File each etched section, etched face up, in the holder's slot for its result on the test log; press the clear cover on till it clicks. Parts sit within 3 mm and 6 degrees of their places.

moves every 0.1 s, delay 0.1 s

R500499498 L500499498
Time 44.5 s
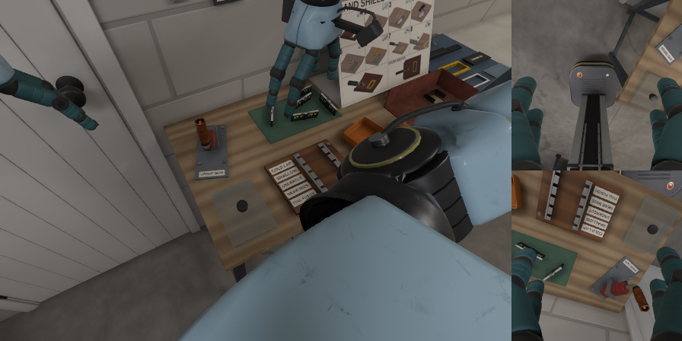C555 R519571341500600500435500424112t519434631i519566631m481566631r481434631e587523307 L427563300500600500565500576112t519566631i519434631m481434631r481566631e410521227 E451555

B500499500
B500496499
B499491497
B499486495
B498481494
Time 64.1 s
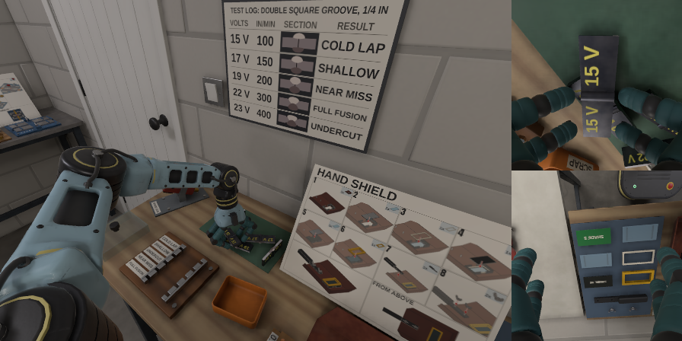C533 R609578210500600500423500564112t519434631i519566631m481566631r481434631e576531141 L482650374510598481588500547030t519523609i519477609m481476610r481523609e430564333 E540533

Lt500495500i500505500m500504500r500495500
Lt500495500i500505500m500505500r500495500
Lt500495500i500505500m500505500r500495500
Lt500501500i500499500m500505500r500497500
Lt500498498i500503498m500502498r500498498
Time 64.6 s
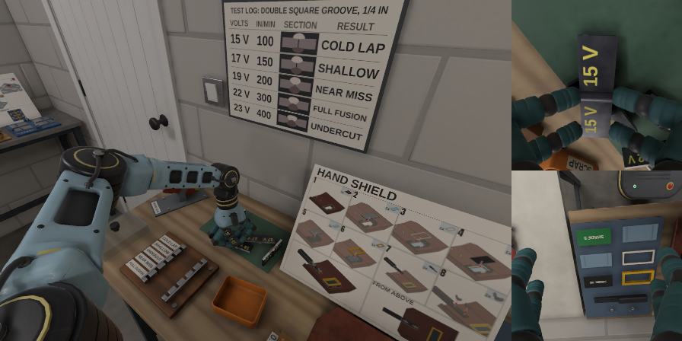C533 R609578210500600500423500564112t519434631i519566631m481566631r481434631e576531141 L482650374510598481588500547023t519519610i519480609m481480610r481519610e430564333 E540533

Lt500496497i500505497m500504497r500495497
Lt500494497i500508496m500506495r500493495
Lt500495498
L499499500t500496498
L499497500m500506497r500494497
L499495500
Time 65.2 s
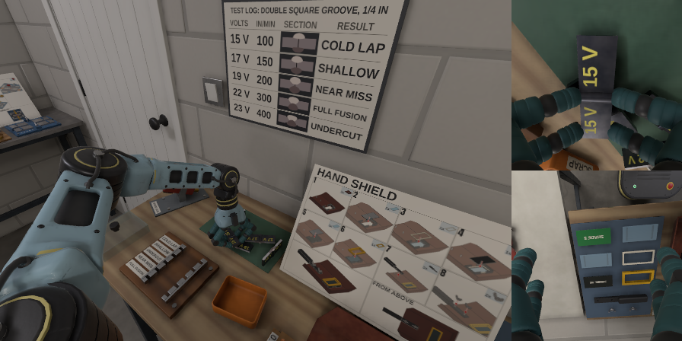C533 R608578210500600500423500564112t519434631i519566631m481566631r481434631e576531141 L482650374510598481588500547021t519518609i519481609m481480608r481518608e430564333 E540533

L500491499504500502500
L500489499508500504500
L500487499512500507500
L500487499514500507500
L500489499513500507500
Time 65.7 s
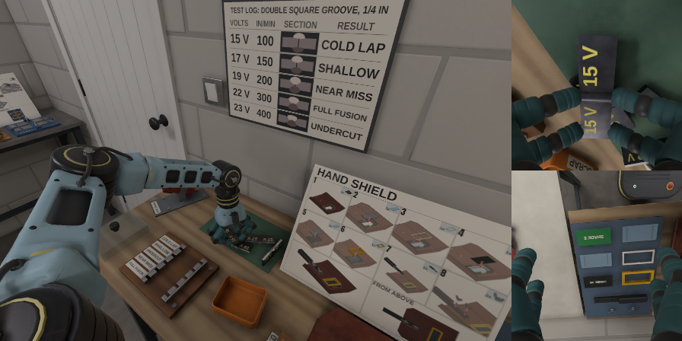C533 R608578210500600500423500564112t519434631i519566631m481566631r481434631e576531141 L481647374505599491588500547021t519518609i519481609m481480609r481518608e427562332 E540533

L500492499510500505500
L500495500506500503500
hold
hold
hold
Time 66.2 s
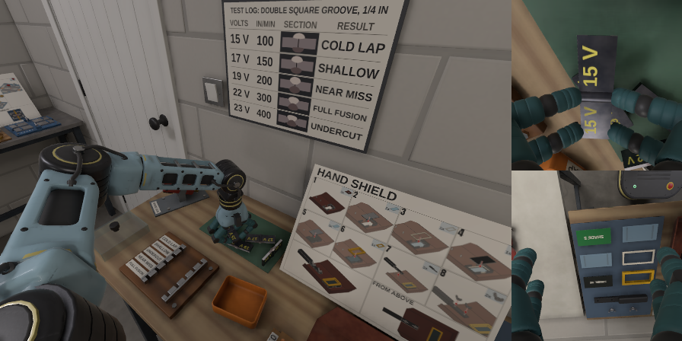C533 R608578210500600500423500564112t519434631i519566631m481566631r481434631e576531141 L481645375500600500588500547021t519518609i519481609m481480609r481518608e425561331 E540533

hold
L492491500500498500500
L485483502500494500500
L478480503501485500500
L474482504500476501500
L472487505500468501500
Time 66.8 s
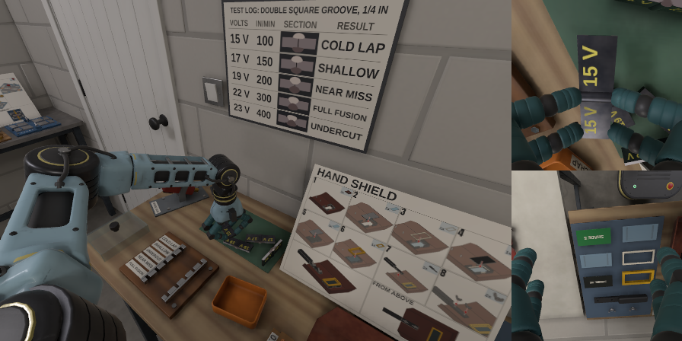C533 R608578210500600500423500564112t519434631i519566631m481566631r481434631e576531141 L476640376500600500582500558021t519518609i519481609m481480609r481518608e420561329 E540533

L471491506500465501500
L470495506500464500500
L470497506500464500500
L469498505500463500500
L469499505500463501500
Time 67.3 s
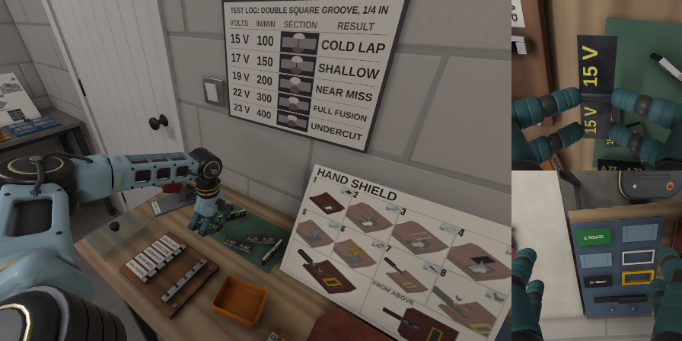C533 R609578210500600500423500564112t519434631i519566631m481566631r481434631e576531141 L464638378500600500545500589021t519518609i519481609m481480609r481518608e414562324 E540533

L469499505500463501500
L469499506500464501500
L470499506500464500500
L469499506500464500500
L469499505500464500500
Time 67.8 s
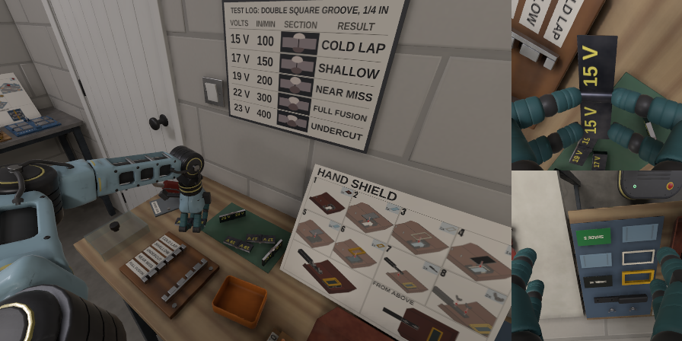C533 R609578210500600500423500564112t519434631i519566631m481566631r481434631e577531141 L453638381500600500496500600021t519518609i519481609m481480609r481518608e410564320 E540533

L469499505500464501500
L470499505500463501500
L470499506500463501500
L470499506500463501500
L469499505500464500500
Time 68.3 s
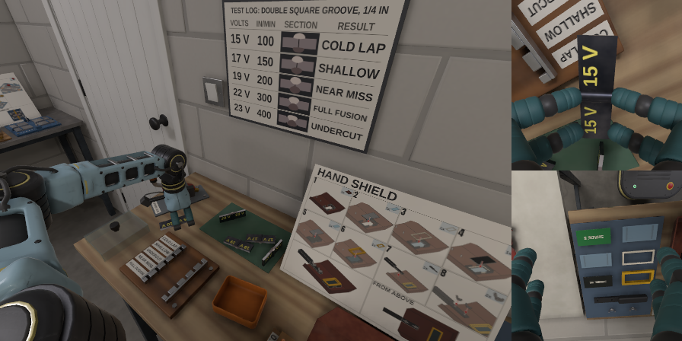C533 R609578210500600500423500564112t519434631i519566631m481566631r481434631e577531141 L440638383500600499448501586021t519518609i519481609m481480609r481518608e407565317 E540533

L470499505500464500500
L469499505500464500500
L469499505500464501500
L470499505500464501500
L470499505500464501500
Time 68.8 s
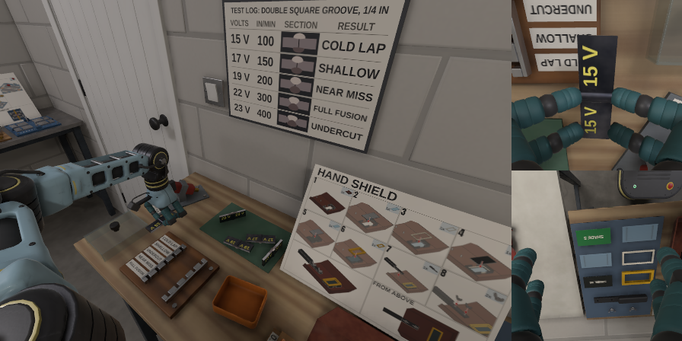C533 R609578210500600500423500564112t519434631i519566631m481566631r481434631e577531141 L428638386500600499414501551021t519518609i519481609m481480609r481518608e405565316 E540533

L470499506500463501500
L469499506501463500500
L469500506501464500500
L469502505500466500500
L470506505500470501500
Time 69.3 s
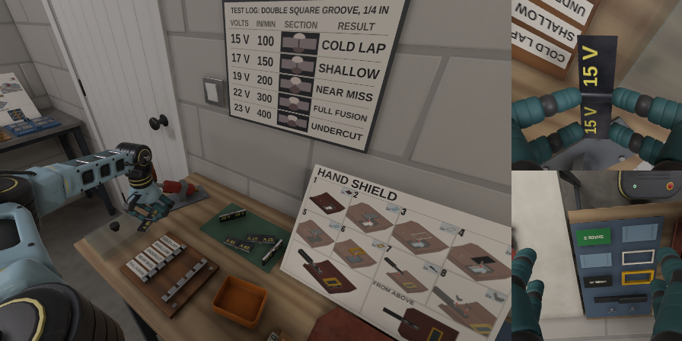C533 R609578210500600500423500564112t519434631i519566631m481566631r481434631e577531141 L416639388501600499400501503021t519518609i519481609m481480609r481518608e405565315 E540533

L472511505500478501500
L476515504
L483512503
hold
hold
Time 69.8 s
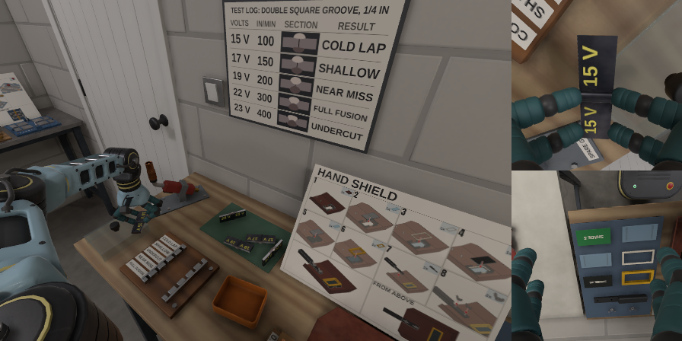C533 R609578210500600500423500564112t519434631i519566631m481566631r481434631e577531141 L408643390500600499401500484021t519518609i519481609m481480609r481518608e407566317 E540533

hold
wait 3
L501498498
hold
hold
hold
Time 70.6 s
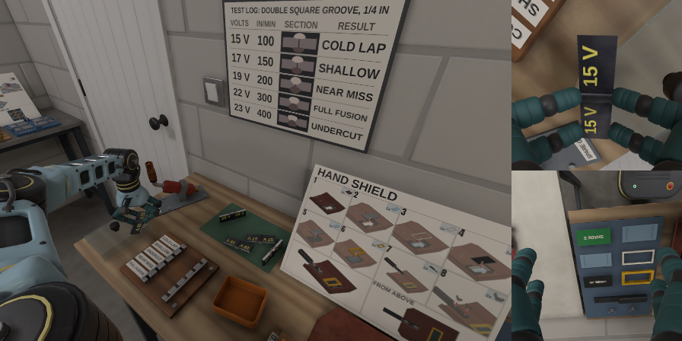C533 R609578210500600500423500564112t519434631i519566631m481566631r481434631e577531141 L408643390500600499401500484021t519518609i519481609m481480609r481518608e407566317 E540533

hold
L499502501500501500500
L499505502501502500500
L499507502
L499506501
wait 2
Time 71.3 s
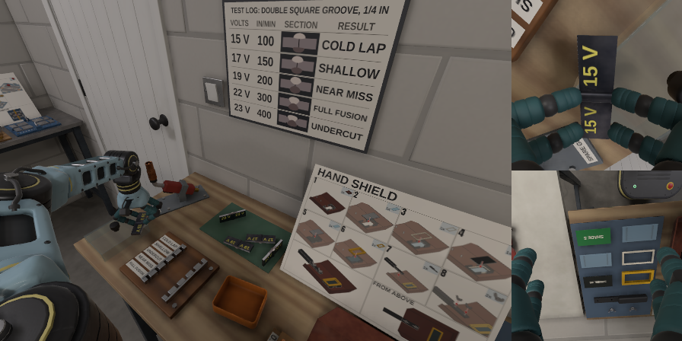C533 R609578210500600500423500564112t519434631i519566631m481566631r481434631e577531141 L407646391500600500401500486021t519518609i519481609m481480609r481518608e408566319 E540533

hold
Lt500497499i500505497m500504498r500496498
L500499499t500499499i500502499m500501499r500499499
L500498499t500501500i500499500m500499500r500501500
L500497499t500503500i500497500m500497500r500503500
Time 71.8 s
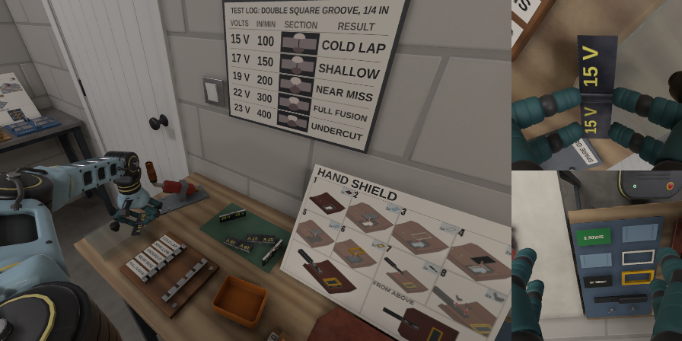C533 R609578210500600500423500564112t519434631i519566631m481566631r481434631e577531141 L407646391500600500401500486023t519519609i519480609m481480609r481519609e408566319 E540533

L500493499t500505500i500495501m500496501r500505500
L500488499t500505500i500495501m500495501r500506500
L500481499i500497500m500498500r500504500
L500474499i500499500m500499500
L500470498
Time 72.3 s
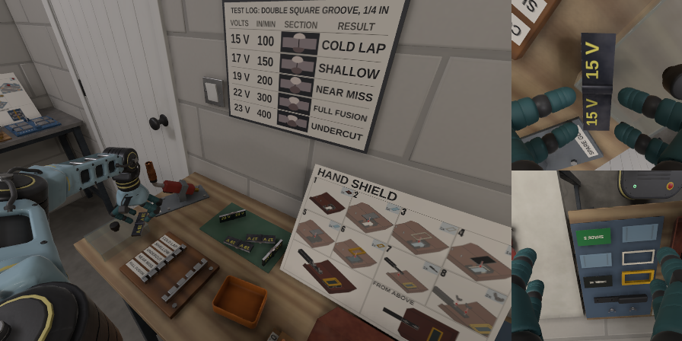C533 R609578210500600500423500564112t519434631i519566631m481566631r481434631e577531141 L407641391500600500401500486033t519525609i519475609m481475609r481525609e407565317 E540533

L500469499
L500474499
L500480499
L500488499
hold
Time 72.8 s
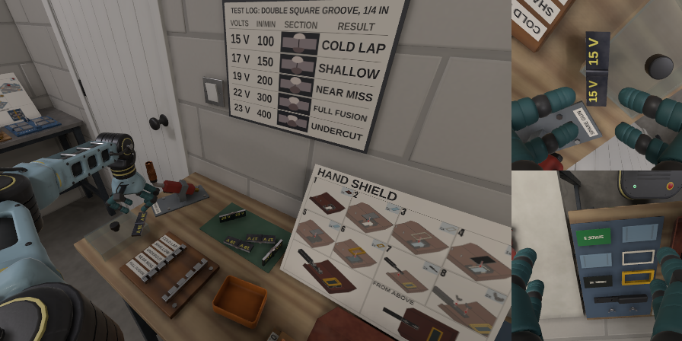C533 R609578210500600500423500564112t519434631i519566631m481566631r481434631e577531141 L407631391500600500401500486033t519525609i519475609m481475609r481525609e405565315 E540533

L500497499
hold
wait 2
Lt500501503i500498503m500498503r500502503
Lt500510512i500490512m500489512r500510512
Lt500524519i500475520m500475520r500525520
